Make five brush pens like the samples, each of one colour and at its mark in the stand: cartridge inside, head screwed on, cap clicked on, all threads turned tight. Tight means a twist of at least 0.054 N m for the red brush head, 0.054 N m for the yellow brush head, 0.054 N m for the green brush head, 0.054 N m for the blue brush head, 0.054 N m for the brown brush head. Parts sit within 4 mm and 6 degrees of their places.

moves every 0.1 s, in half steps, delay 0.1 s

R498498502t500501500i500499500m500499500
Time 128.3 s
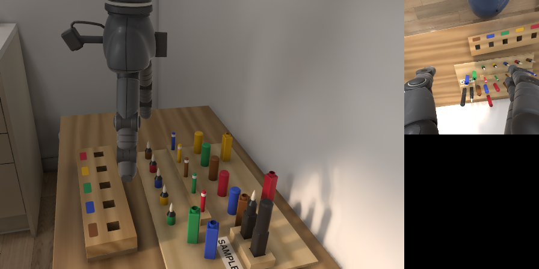C528 R475569371500600500490500599152t500408677i515590678m485590678e423453278

R499500510500494500500t500509500i500491500m500491500
R499502522500486500500t500512500i500488500m500488500
R501508544500470500500t500511499i500489499m500489499
R504514570500450498500t500508499i500490499m500490499
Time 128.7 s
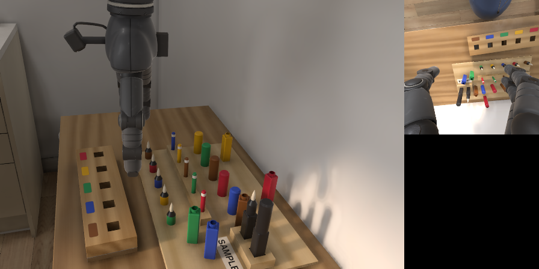C528 R475570374499600500482500598138t500418677i515579679m485579679e425453280

R504520590500438498500t500507500i500489500m500489500e535492576
R504520596500432500500t500506500i500488500m500488500e535490586
R502520592500434500500t500506500i500488500m500488500e533496582
R503520584502440498500t500507500i500488500m500488500e528502574
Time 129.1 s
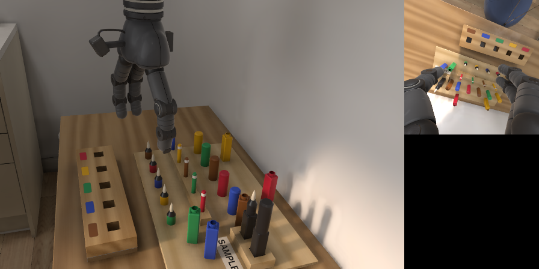C528 R476575396499600499434500575113t500428677i515564678m485564678e433451301

R504516570502448498500t500508500i500495500m500495500
R501510556502458498500t500508500i500495500m500495500
R501506542502470498500t500509500
R500504530500480498500t500499500
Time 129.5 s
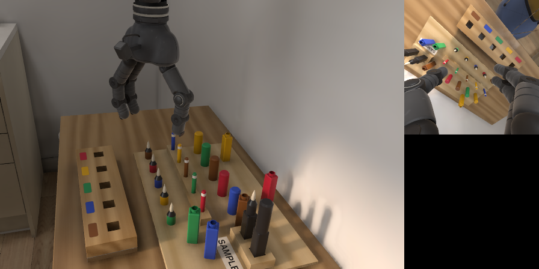C528 R477578408500600500413500549096t500438677i515557678m485557678e437451313

R499502518500490500500t500507500i500491500m500491500
R497500510500496500500t500504500i500499500m500499500
Rt500502500i500499500m500499500
R498498504t500501500i500504500m500504500
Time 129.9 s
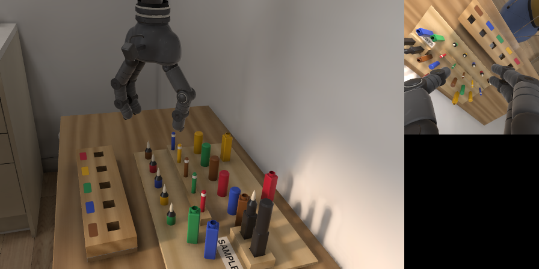C528 R477579411500600500411500545089t500442677i515553678m485553678e437451316

hold
Ri500502500m500502500
hold
R498498502500498500500
R500496504t500505500i500495500m500495500
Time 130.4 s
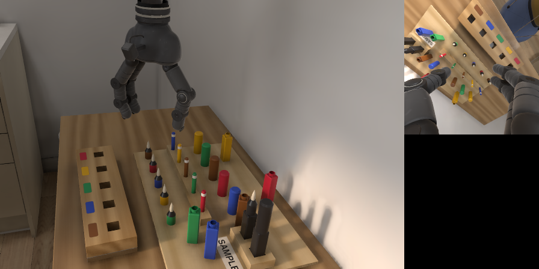C528 R477579411500600500411500545090t500443677i515555678m485555678e437451316

R507488510t500512500i500488500m500488500
R522484525t500512500i500488500m500488500
R547496549500502500500t500512500i500488500m500488500e519510555
R568512568t500512500i500488500m500488500e529522580
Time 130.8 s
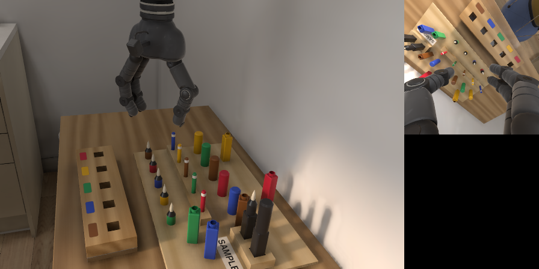C528 R481577415500600500410500544068t500454677i515545678m485545678e439451323

R577524579t500512500i500488500m500488500e534532592
R577530577t500512500i500488500m500488500e534540594
R576534575t500504499i500497499m500497499e532548594
R574538575t500512497i500491498m500491498e530554594
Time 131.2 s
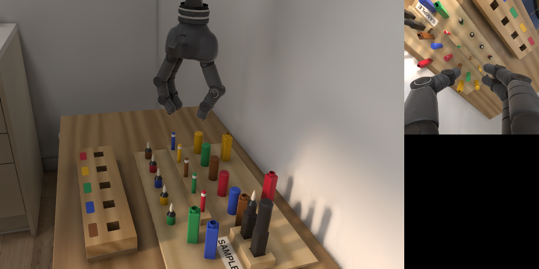C528 R498584431499600500411499545040t500468677i515531678m485531678e446459344

R574544573500502496500t500504499i500498499m500498499e528560596
R570548568t500509498i500493499m500493499e524562594
R560550560t500497501i500500501m500500501
R549548549t500502500i500498500m500498500
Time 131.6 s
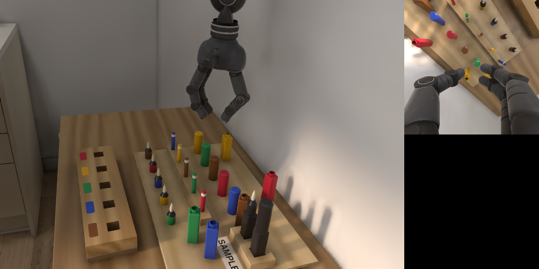C528 R514594447499600499411499546027t500476675i515526677m485526677e450471365

R532540534t500495502i500502501m500502501
R519530519
R507520510
R502510504
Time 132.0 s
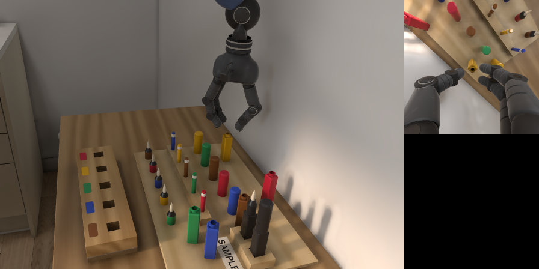C528 R521602453500600500411500546033t500472677i515527678m485527678e452479372

hold
hold
hold
hold
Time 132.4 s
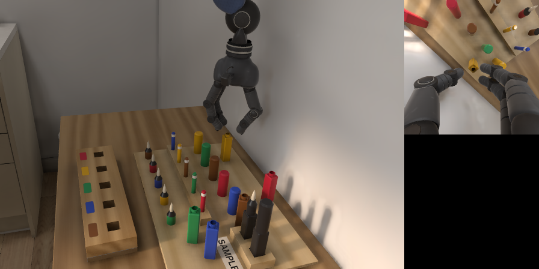C528 R521603454500600500411500546033t500471677i515527678m485527678e453479372

hold
R496496502
hold
R496496502
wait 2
R498512500
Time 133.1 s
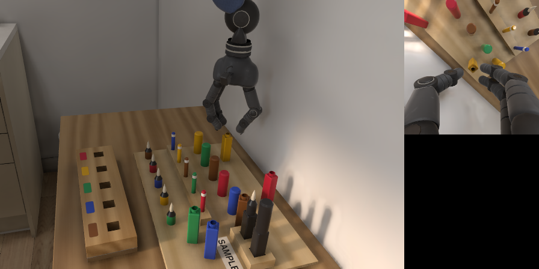C528 R521603454500600500411500546033t500471677i515527678m485527678e453479371

R498528500
R498538502
R498536502
R498526502e514538501
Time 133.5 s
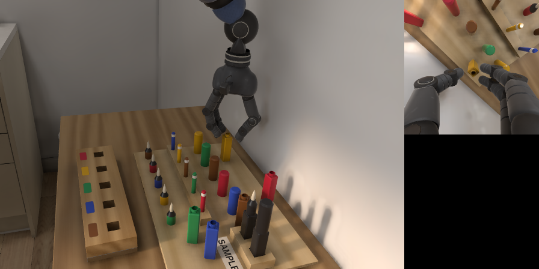C528 R521610454500600500411500546033t500471677i515527678m485527678e454482372

R498516502500500500500e514536499
R498506500e508522502
Re504512506
hold
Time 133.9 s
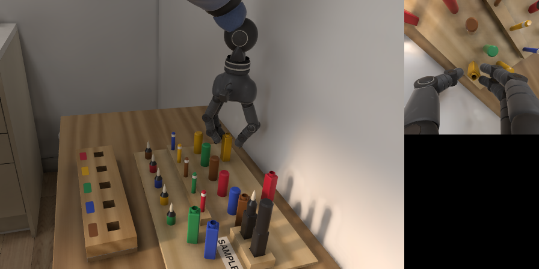C528 R521613454500600500411500546033t500471677i515527678m485527678e456487370

hold
Rt500511500i500492501m500492501
hold
Ri500491500m500491500
hold
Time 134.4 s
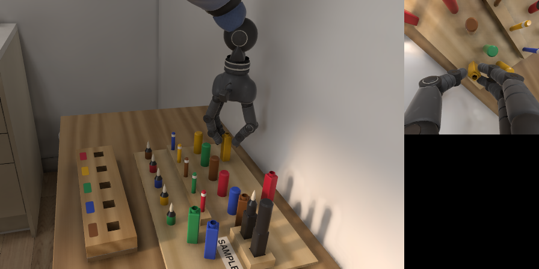C528 R521613454500600500411500546018t500480677i515520679m485520679e456487370

Rt500503499i500495499m500493499
Rt500505498i500493498m500491498
Rt500507498i500491498m500489497
Rt500509497i500491498m500488496
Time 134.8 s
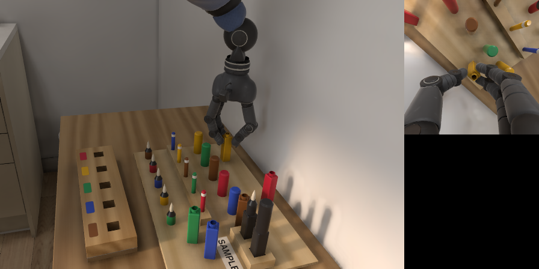C528 R521613454500600500411500546015t500479677i515517678m485517679e456487370

Rt500512496i500491497m500488495
Rt500514495
hold
hold
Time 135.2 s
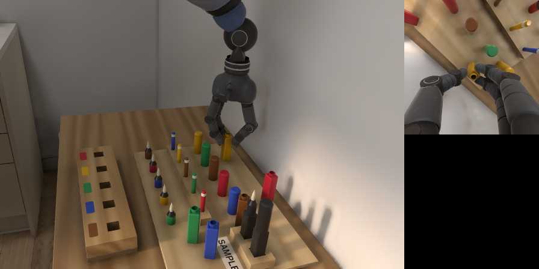C528 R521613454500600500411500546014t500480677i515516678m485517678e456487370

R496478502
R496454502
R492420500
R480400495
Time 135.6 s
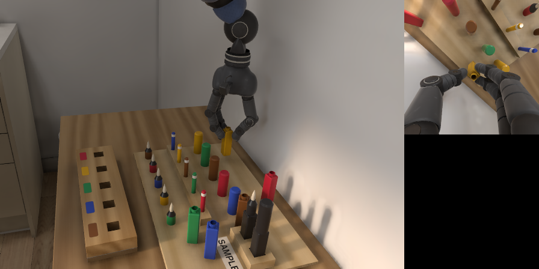C528 R521607454500600500411500546014t500480677i515516678m485517678e455485370

R445414479
R410444464e484444433
R392468457500498502500e487454423
R386480457e491466421
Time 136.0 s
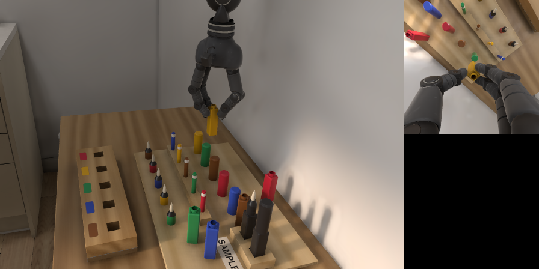C528 R504590446501600500411501545014t500480677i515516678m485517678e450468354

R384490457500498502500e493476423
R384498457e492484429
R385502455498498504500e494490436
R382504457e494492439
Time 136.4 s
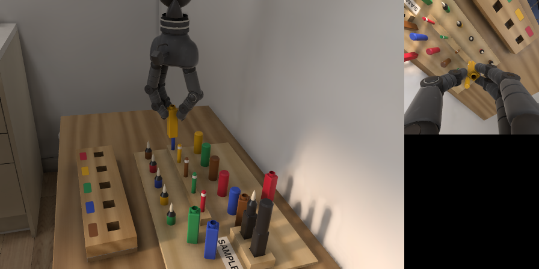C528 R479589436501600500410501544014t500480677i515516678m485517678e448462337

R384510457500498504500e495498444
R388516459e497502450
R400522462500498502500e500508462
R414528469e504512472
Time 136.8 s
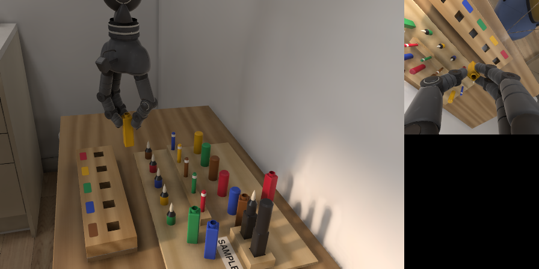C528 R456592426501600500410501543014t500480677i515516678m485517678e446461326

R437528478
R461524488
R478518495
R490512497
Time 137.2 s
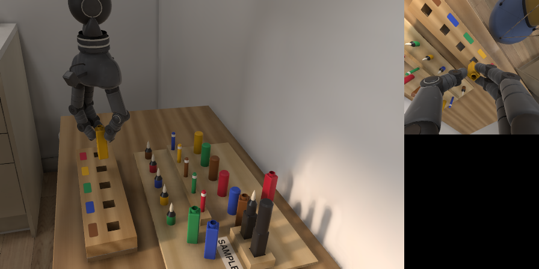C528 R447597423500600500409500542014t500480677i515516678m485517678e447463324

hold
hold
hold
R498510502498502502500
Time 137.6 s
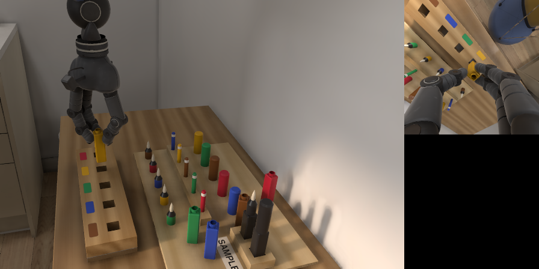C528 R446599422500600500409500543014t500480677i515516678m485517678e448464324

R498522502498504502500
R498524502498504502500
R498516502498504502500
hold
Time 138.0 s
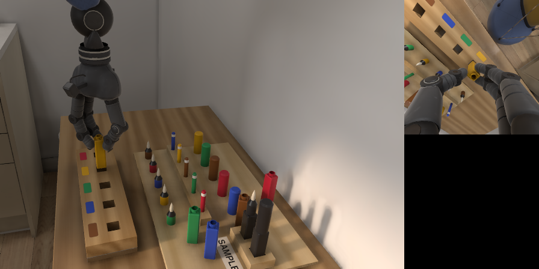C528 R446603422498600499411499545014t500480677i515516678m485517678e450467325

hold
hold
hold
R498500502
R498502502
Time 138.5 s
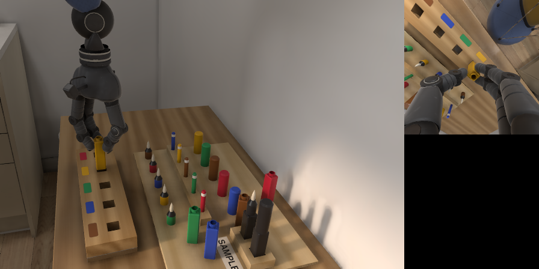C528 R446604422498600498411499545014t500480677i515516678m485517678e450468326

R498506502
R498512502
R498524502
R498532502e509518511
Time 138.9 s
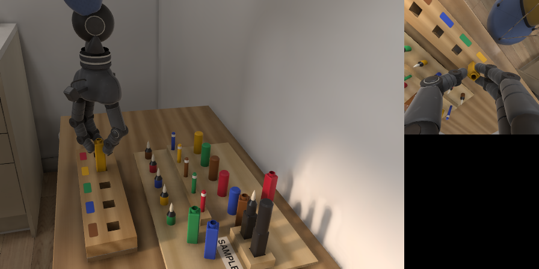C528 R446606422498600498411499545014t500480677i515516678m485517678e452470327

R498528502e507516510
R496516502e506512504
R498506500e504510500
R498500500e502506498
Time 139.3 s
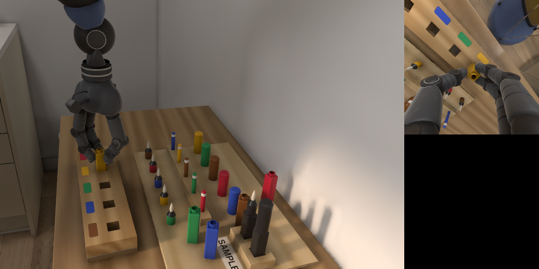C528 R446612422498600498411499545014t500480677i515516678m485517678e452472329

Re502508498
hold
Rt500502499i500501500m500499500
Rt500501500i500501500m500499500
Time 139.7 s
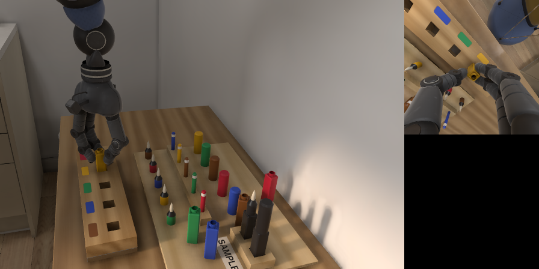C528 R446612422498600498411499545015t500480677i515516678m485517678e453472328

Rt500499500m500501500
Rt500498500i500501500m500501500
R498496502t500497500i500503500m500503500
R498482502t500496500i500504500m500504500
R498462500t500492499i500510499m500509499
R502432498500498498500t500495499i500509500
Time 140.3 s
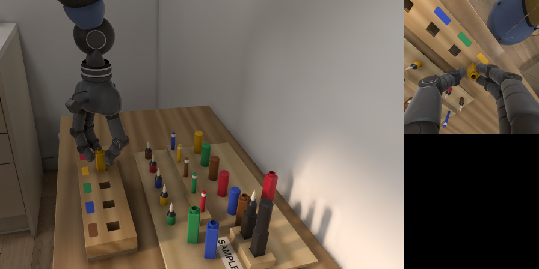C528 R446609422498600498411499545023t500475678i515520678m485521679e451470327

R510410493500492500500i500506500m500505500
R536416474500476500500e465448458
R561440452500460500500e467460448
R578464439500450500500e475478444
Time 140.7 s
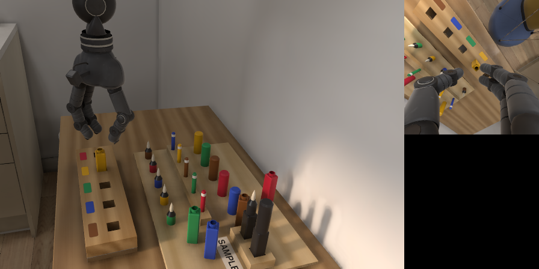C528 R452593418499600499406499533034t500471677i515527678m485528678e444459318

R584482435500446500500e481490449
R584494435500444500500e485496457
R582502435500444498500e488500463
R580508435500444498500e494504470
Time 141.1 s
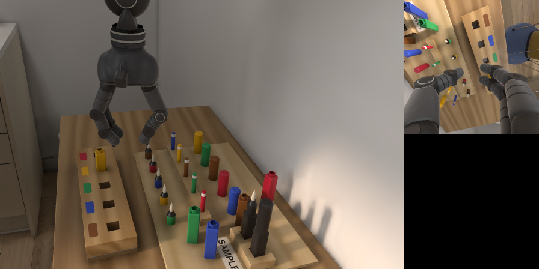C528 R471590403498600499400498493034t500471677i515527678m485528678e440458307

R582512435500444498500e497506476
R582520437500446498500e508528468
R578526441500450496500e518552461
R567532446500456496500e525566459
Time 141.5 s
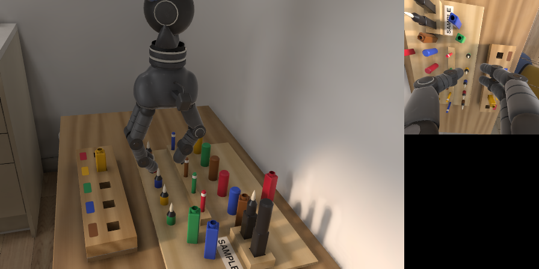C528 R489594389499600500412499453034t500471677i515527678m485528678e441463300

R555532455500462498500e522556471
R536530470498472498500e517536489
R521526485498484498500
R508518496500492498500
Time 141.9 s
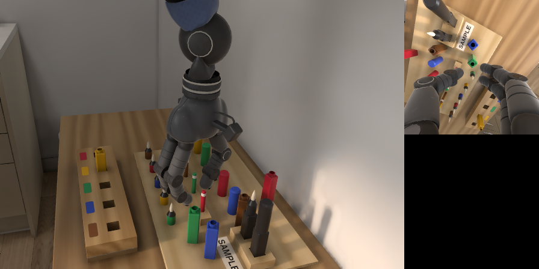C528 R501601380499600500426499433034t500471677i515527678m485528678e445471296

R502508500e509526491
Re507522490
R498500500
hold
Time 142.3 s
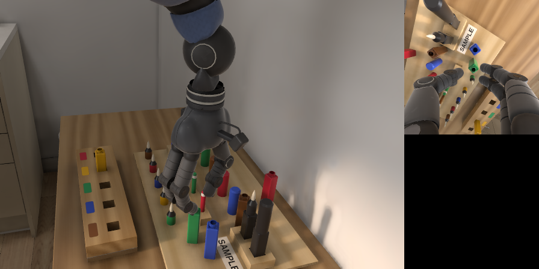C528 R502603380500600500428500431034t500471677i515527678m485528678e445474295

hold
hold
hold
R496510504
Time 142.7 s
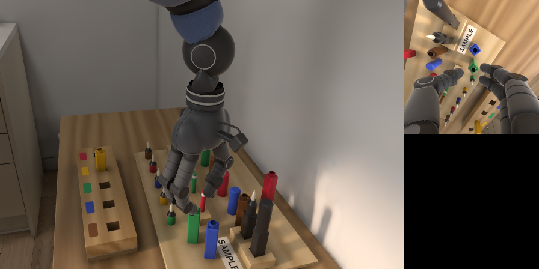C528 R502603380500600500428500431034t500471677i515527678m485528678e445474295

R496526504
R498536504
R498536502
R498526502
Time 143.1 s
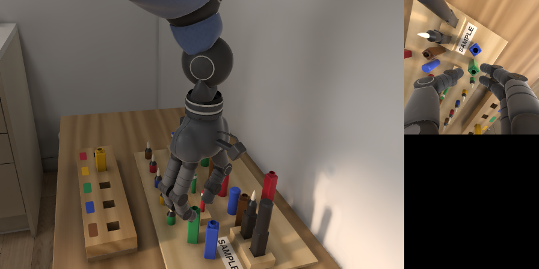C528 R501610380500600500428500431034t500471677i515527678m485528678e448479295

R498514502
hold
hold
hold
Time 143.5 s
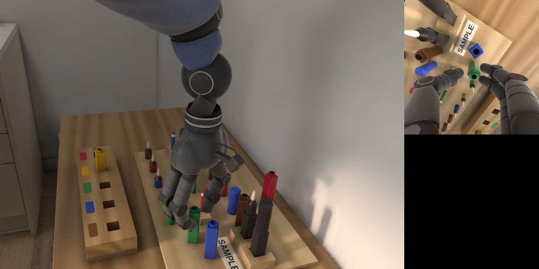C528 R501613380500600500428500431034t500471677i515527678m485528678e448480295

Rt500511500i500491500m500491500
hold
Ri500491500m500490500
hold
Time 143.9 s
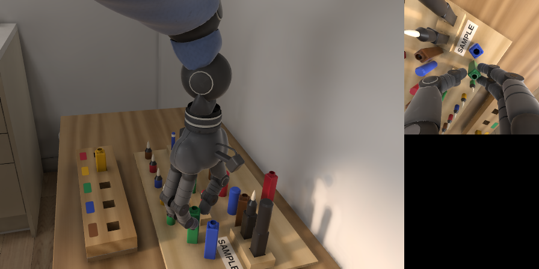C528 R501613380500600500428500431018t500480677i515520678m485520679e448480295

Rt500504499i500493499
Rt500507499i500491499m500495499
Rt500509498i500489498m500493498
Rt500511497i500488497m500493497
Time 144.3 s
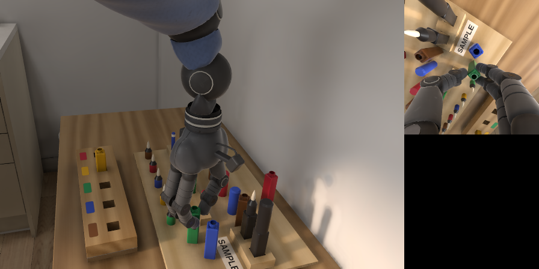C528 R501613380500600500428500431015t500480678i515517680m485517679e448480295

Rt500512495i500488495m500492496
Rt500514494i500489496
hold
hold
R496480502
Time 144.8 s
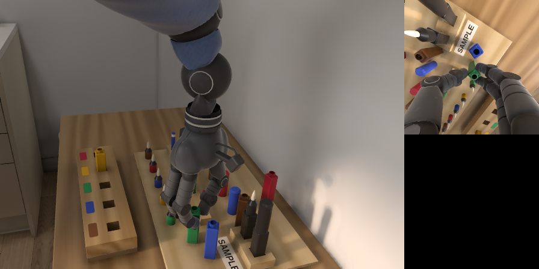C528 R501613380500600500428500431014t500481677i515518679m485517678e448480295

R494458504
R475432516500494500500
R450418531500488500500e478450505
R425426543498484500500e477448511
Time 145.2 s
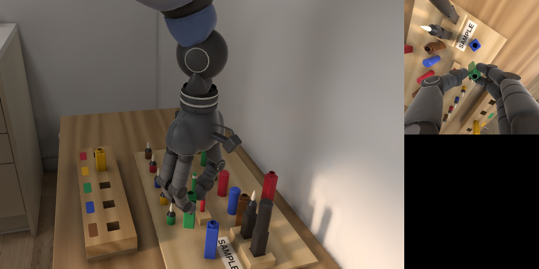C528 R496600383500600500431500428014t500481677i515518679m485517678e444472295

R410446555498480500500e485460517
R402466560500478500500e491472519
R400478560500476502500e495478522
R398490560500476502500e502486528
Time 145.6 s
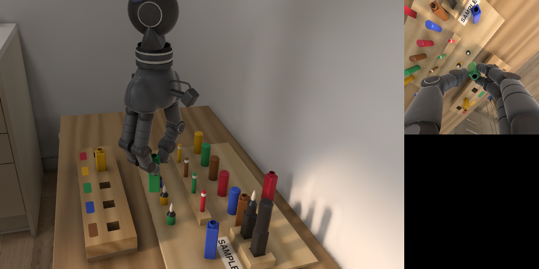C528 R475592395501600500444500417014t500481677i515518679m485517678e441464299

R400500560500478502500e508492535
R410510555500480502500e512500535
R425520545500482502500e514508533
R446524535502488502500e514512525
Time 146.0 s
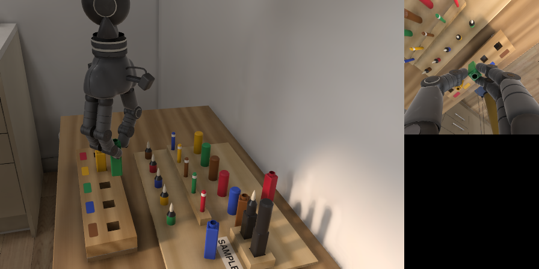C528 R456594406501600499457500410014t500481677i515518679m485517678e443462308

R465524522502492502500
R481518511
R492510504
hold
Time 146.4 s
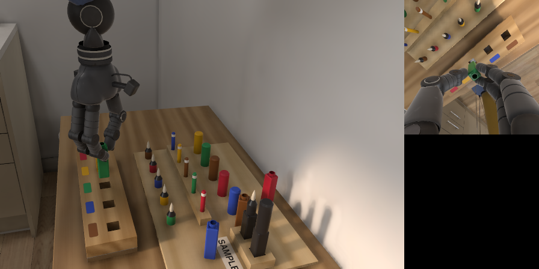C528 R452598409500600500460500408014t500481677i515518679m485517678e445463311

R498498502
hold
hold
R498508504496498498500
R498520506492496496500
